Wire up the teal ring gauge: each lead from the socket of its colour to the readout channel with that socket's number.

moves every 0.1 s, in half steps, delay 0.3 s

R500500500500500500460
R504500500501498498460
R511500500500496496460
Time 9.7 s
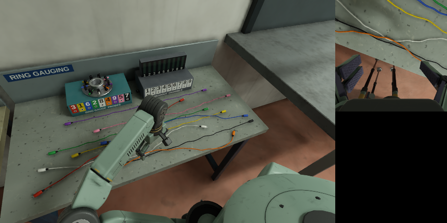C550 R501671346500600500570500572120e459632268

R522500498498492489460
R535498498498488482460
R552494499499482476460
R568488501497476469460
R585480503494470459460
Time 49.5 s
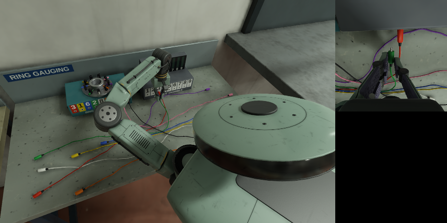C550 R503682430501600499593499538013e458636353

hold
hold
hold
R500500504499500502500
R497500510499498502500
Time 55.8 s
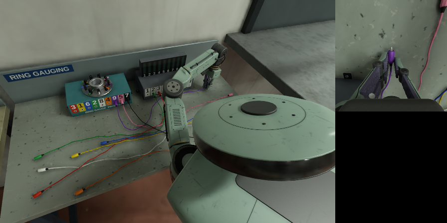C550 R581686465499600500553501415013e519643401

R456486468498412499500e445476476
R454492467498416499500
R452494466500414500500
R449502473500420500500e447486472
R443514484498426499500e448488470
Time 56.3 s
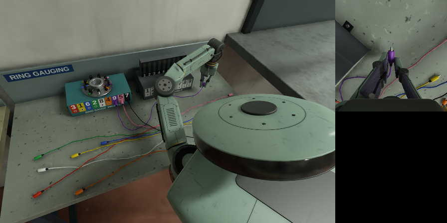C550 R571679458500600501597501477013e506637395

R452524497498448499500
R468530513498476499500
R485528519500494500500
hold
hold
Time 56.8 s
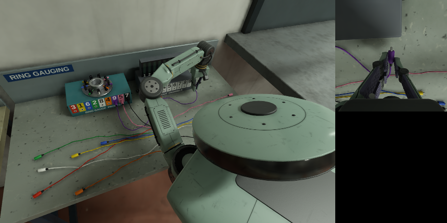C550 R558682453500600500593500537013e495636390

hold
hold
R497500505500498500500
R497500510498494499500
R495502513
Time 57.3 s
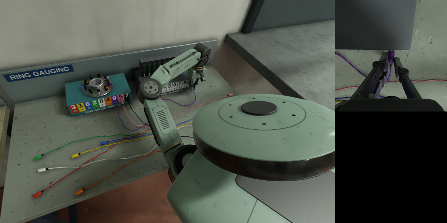C550 R557685455500600500592500538013e495637391

R494502515
R493500517
R492500520502500501500
R491500522
R491500518
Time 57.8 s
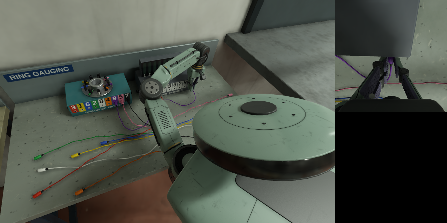C550 R556685458500600499591500540013e497638392

R496500507
R498500499
R499500497
R499500497
hold
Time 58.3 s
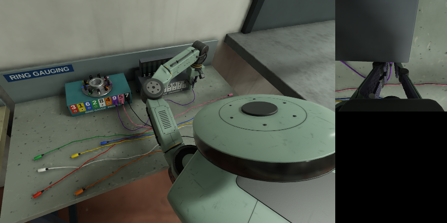C550 R555685460500600499591500540013e497638392

hold
R499500497500500500510
hold
hold
hold
R504488497
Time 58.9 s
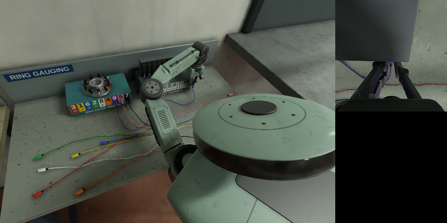C550 R555685459500600500592500540016e496638392

R505466491e507478495
R523454478500510500500e511470492
R554456461500530500500
R581474450500548500500
R591492446500562500500
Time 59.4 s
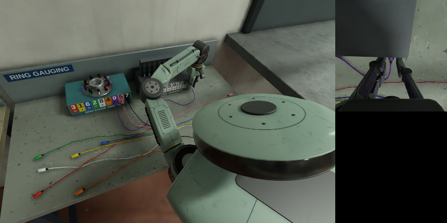C550 R556680458500600500592500540023e497634391

R591502446499570502500e538504518
R594506445498574499500e544504519
R594506445498574499500e549506519
R593506447500572500500e552512521
R592506449500572500500e557514521
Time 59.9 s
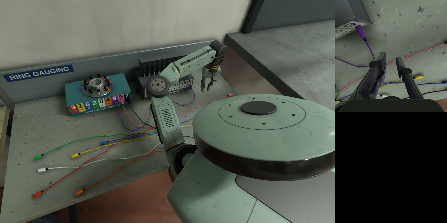C550 R581676443500600500598500482023e507634395

R592506449498572499500e560512518
R593506447498572499500e565510514
R590508448501570498500e568512513
R590514450501568498500e570516512
R590520450500568500500e572516509
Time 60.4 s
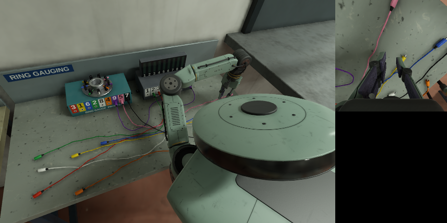C550 R603677430500600500569500428023e523637400

R581522454500554500500e568516504
R564522464500532500500e554514501
R538514479499512497500
R516506490499504497500
hold
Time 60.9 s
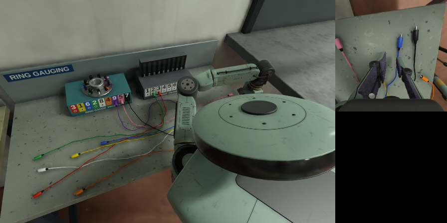C550 R628683416499600500518500402023e541641401

R500500500
hold
R500512500
R500532500502498501500
R498546499
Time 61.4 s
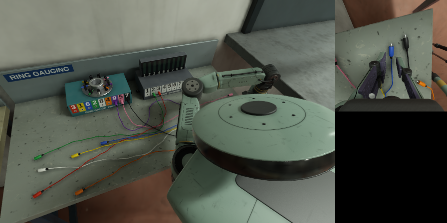C550 R630683415500600500516500401023e543641402

R498546499500498500500
R500534500500498500477
Re497502501
hold
R500498500
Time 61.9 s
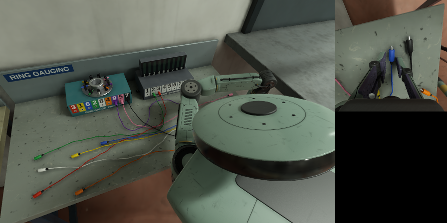C550 R630693415500600500517500402022e541647403

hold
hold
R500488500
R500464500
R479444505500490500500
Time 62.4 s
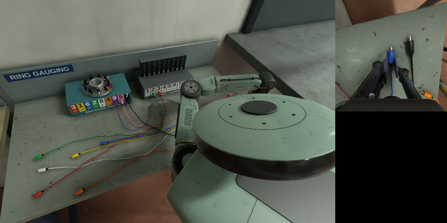C550 R630693415500600500517500402013e541646403

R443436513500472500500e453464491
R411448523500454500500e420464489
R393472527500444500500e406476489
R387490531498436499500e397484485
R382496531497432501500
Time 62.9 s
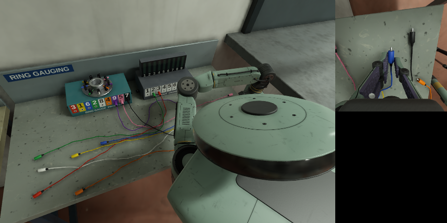C550 R619681417500600501536501407014e532639401

R382496531499432502500
R385496530499434502500
R385496530499432502500e411488462
R382496531500432500500e415484455
R385496530500434500500e422490455
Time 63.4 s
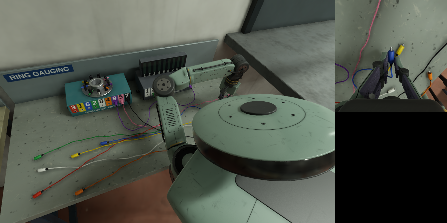C550 R589679425500600500583500444013e505636395

R384496532500434500500e428490451
R387496531499434502500e437488451
R385496530499432502500e442490451
R389504535500442500500e452498459
R395518544500458500500e461510471
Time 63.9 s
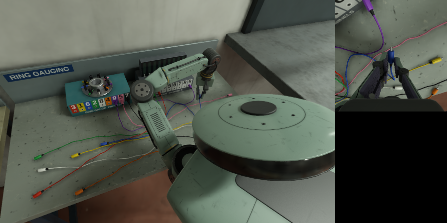C550 R557678434500600500600500504013e484633382

R418530545499474502500e477516488
R454534541501488503500
R483528527
R496514512
hold
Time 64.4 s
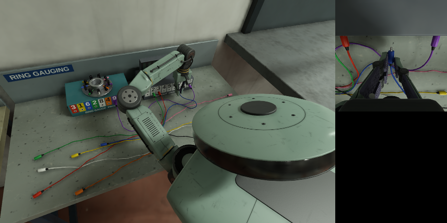C550 R533683445500600500592500539013e475636376

hold
hold
hold
R501500507498500499500
R500500513496500498500
R496502516
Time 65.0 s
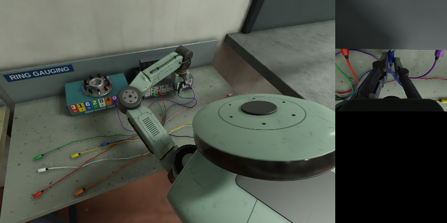C550 R533684446500600500592500538013e476637377

R493500517
R493500517
R492500520
R493500521
R495500518
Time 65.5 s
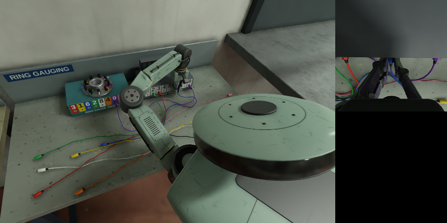C550 R532684449501600498592500539013e478638379

R498500508
R500500500
R501500498
hold
R503500499
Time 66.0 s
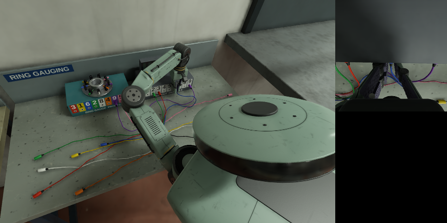C550 R532684450500600498592501539013e478638380

hold
R503500499500500500510
hold
hold
hold
R498496499
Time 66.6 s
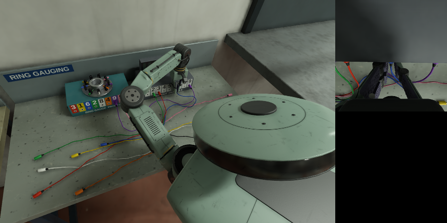C550 R532685450500600499592500539018e478638380

R501478494
R509458487501504498500e503476490
R539454473501520498500e513474498
R570466462500540500500e522482509
R589484459499558502500e529494522
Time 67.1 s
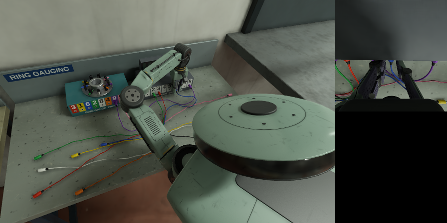C550 R532681449500600499592500538023e478636379

R596498460500568500500e533504528
R598506459500572500500e537510533
R598508459500572500500e542514536
R598506459501570498500e547512536
R597508461501572498500e551512536
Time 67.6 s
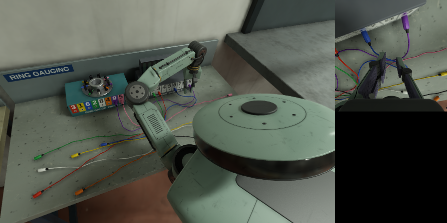C550 R553676439500600499600500493023e486635384

R597510461500572500500e557514537
R595512462500570500500e561514534
R597516458499570497500e564516533
R589520463499562497500e561518530
R575522469501544498500
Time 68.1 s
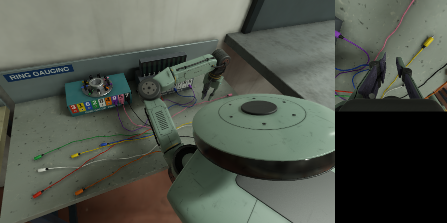C550 R579678428499600500574500432023e500638394

R552520478500522500500
R526510489500508500500
R508504497
hold
hold
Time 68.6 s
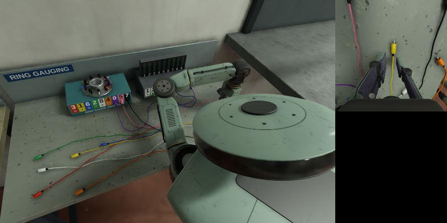C550 R598683420500600500540500408023e513641399

R500522500498502499500
R500542500498504499500
R499550502
R500542500501502498477e495512502
R500524500e496504500
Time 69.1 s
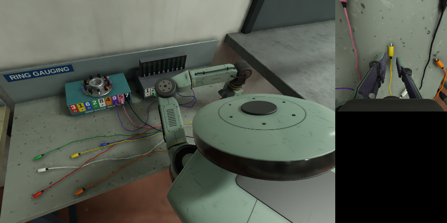C550 R599686420500600499539499408023e512644400

R500506500
hold
hold
hold
R500496500
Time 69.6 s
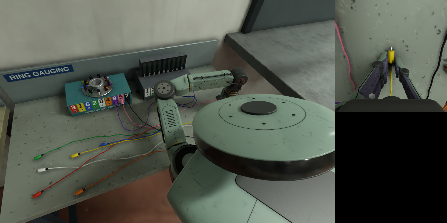C550 R599693420501600500538499407013e511646400

R500476500
R493454501500496500500
R459440501500484500500
R419440503499468502500
R392460504499454502500e412472456
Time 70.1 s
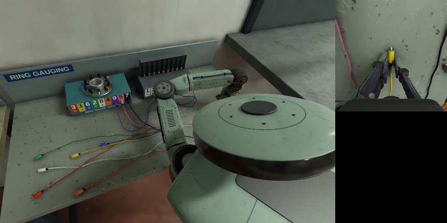C550 R598688420501600500539499408013e511644400

R381482503499446502500e401482448
R376494503499442502500e401492443
R373498506499440502500e403496435
R373498506497440501500e410496430
R378496504498442499500e420498429
